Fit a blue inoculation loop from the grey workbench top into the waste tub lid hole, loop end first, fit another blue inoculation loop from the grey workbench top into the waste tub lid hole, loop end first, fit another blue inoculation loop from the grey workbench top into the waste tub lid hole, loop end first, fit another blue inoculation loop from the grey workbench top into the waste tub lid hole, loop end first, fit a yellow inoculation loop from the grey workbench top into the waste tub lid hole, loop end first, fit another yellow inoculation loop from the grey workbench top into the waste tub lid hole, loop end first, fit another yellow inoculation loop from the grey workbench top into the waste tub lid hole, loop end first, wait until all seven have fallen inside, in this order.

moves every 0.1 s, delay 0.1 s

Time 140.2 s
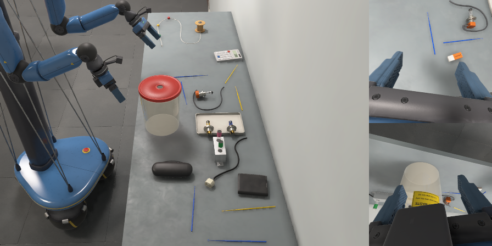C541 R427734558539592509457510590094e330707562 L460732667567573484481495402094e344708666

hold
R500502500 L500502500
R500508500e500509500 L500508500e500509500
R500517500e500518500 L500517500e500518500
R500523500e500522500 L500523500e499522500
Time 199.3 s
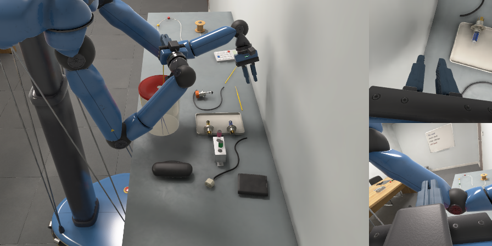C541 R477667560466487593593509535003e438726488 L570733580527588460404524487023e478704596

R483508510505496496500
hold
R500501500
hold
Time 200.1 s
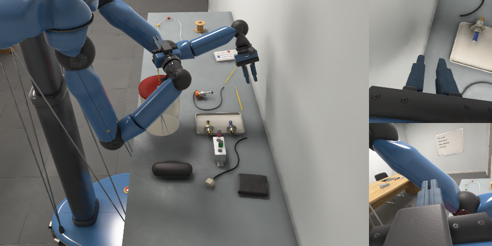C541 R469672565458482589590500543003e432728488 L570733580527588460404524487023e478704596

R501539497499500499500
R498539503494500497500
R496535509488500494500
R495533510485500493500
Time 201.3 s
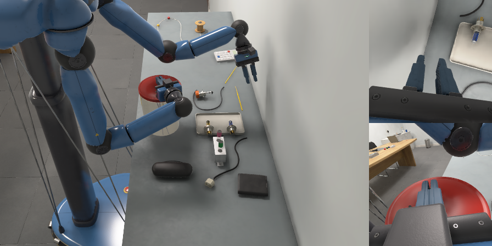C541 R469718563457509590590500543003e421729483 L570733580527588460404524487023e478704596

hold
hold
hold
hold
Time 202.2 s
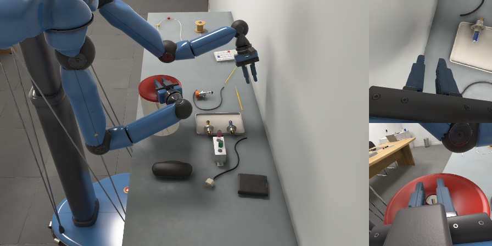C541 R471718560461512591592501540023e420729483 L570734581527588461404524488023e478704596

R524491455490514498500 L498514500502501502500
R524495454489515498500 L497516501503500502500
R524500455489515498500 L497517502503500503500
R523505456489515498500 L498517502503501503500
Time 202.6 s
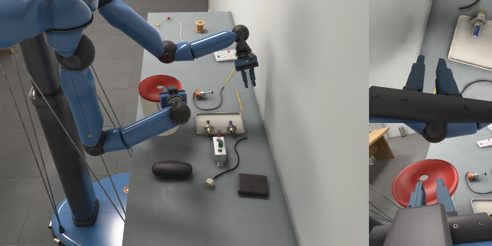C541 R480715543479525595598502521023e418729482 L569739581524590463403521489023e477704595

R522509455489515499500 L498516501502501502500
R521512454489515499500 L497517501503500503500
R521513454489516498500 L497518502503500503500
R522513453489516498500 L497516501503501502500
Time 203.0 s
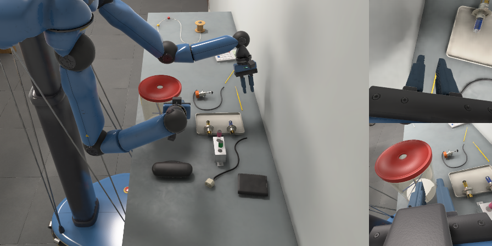C541 R490718523501541591600501498023e419729482 L568747581520592466402518491023e478704595

R521513453488515499500 L496517502503501502500
R521513452488515499500 L497517502503500503500
R521512451488515498500 L497516501503500503500
R520512449488515498500 L497514501503500502500
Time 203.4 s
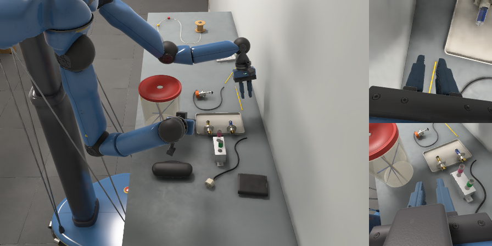C541 R500724500525556579596495473023e421729481 L567756582515595471401514492023e478704594

R519511448488514499500 L497514501502500502500
R519510448488514499500 L497513501502500502500
R518509448488515500500 L497511501503501502500
R516508453488513500500 L497510500
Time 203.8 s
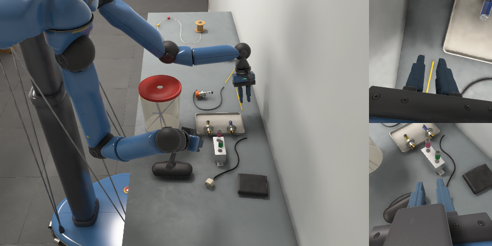C541 R509729478541568561588487455023e425728478 L565762583512596475401510493023e479703593

R513507461490511500500 L498508500502500501500
R507504477494507500500 L499505501
R502501492 L500501501
hold
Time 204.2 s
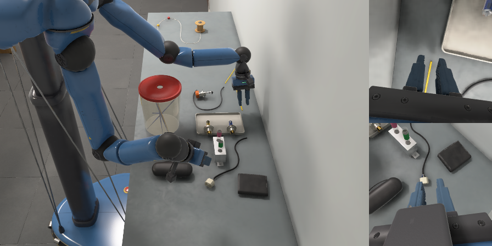C541 R514732462549575545580481443023e428728475 L565766583510597477401509494023e479703593

hold
hold
hold
L499512500
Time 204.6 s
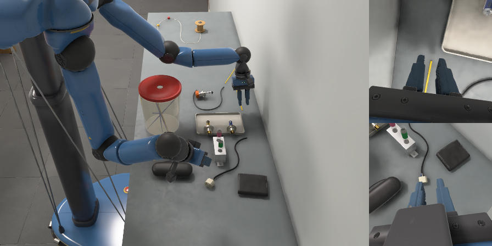C541 R514731462550575544580480443023e428728475 L565766583510597477401509494023e479703593

L498523501
L499522501
L500514501
L500508500
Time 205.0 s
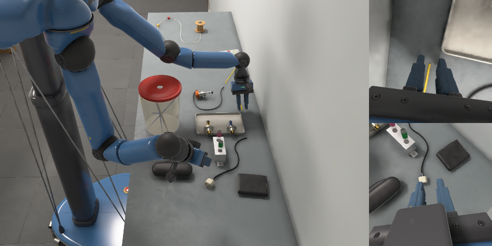C541 R514731462550575544580480443023e428728475 L564773583510597477401509494023e480702593

L499504500500500500477
L500502500
L500502500
hold
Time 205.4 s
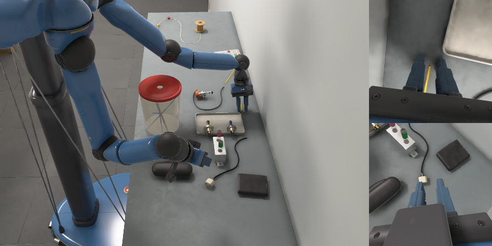C541 R514731462550575544580480443023e428728475 L564776583510597477401508494023e481701593

hold
hold
hold
L499501500
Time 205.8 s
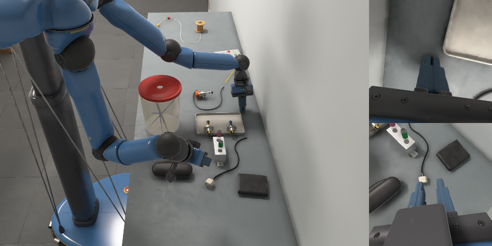C541 R514731462550575544580480443023e428728475 L564776583510597477401509494003e481701593

hold
L499499500
L499486499499500500500
L499470497499501500500
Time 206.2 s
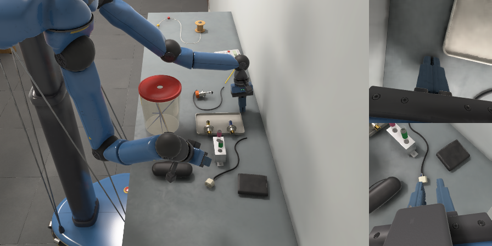C541 R514731462550575544580480443023e428728475 L564776583510597477401509494003e480701593

L498462496
L497460496
L496464497
L496472498
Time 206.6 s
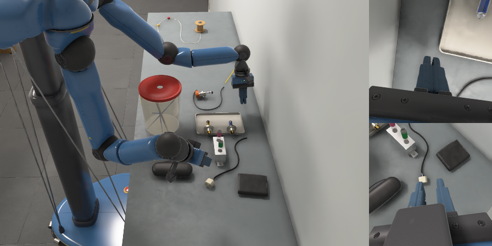C541 R514731462550575544580480443023e428728475 L563761582510597477401509494003e478704592

L498484498501500501500
L499495499
L500499500500500500500
hold
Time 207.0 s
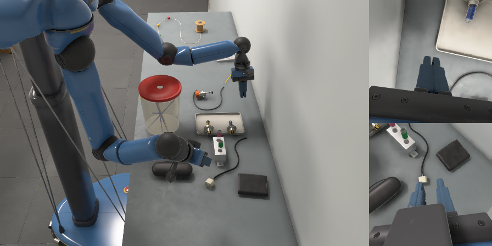C541 R514731462550575544580480443023e428728475 L562753581509597478400508494003e477704592

hold
B499505500
B498513500
B497523501
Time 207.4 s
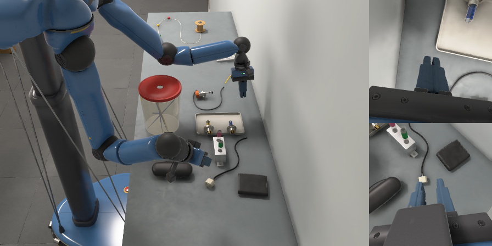C541 R514732462549575544580481443023e428728475 L562753582509597477401508494003e477704593

B495531501
B494539501
B493545502
B492550502
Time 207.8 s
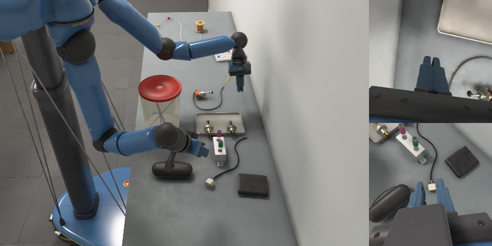C541 R513732472549575544580481443023e426728488 L560753592509597477401508494003e475704606

B491553501
B492556501
B492556502
B491555502
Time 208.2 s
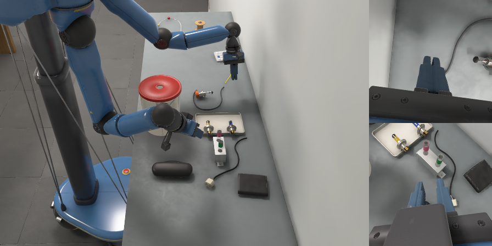C541 R508731499549575544580481444023e422728512 L555753619510597477401509494003e470704629

B492552502
B493548501
B493542501
B494535501
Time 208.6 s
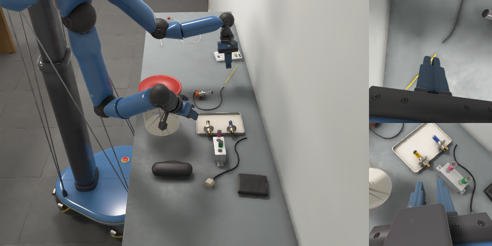C541 R504731523549575544581480444023e418728535 L551753643510597477401509493003e466704653

B496527501
B497519501
B499510501
hold
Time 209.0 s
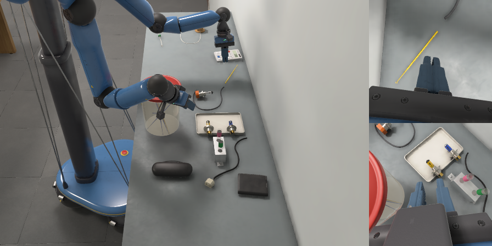C541 R502731535549575544581480444023e416728547 L548753656510597477401509493003e463704665

hold
hold
hold
hold
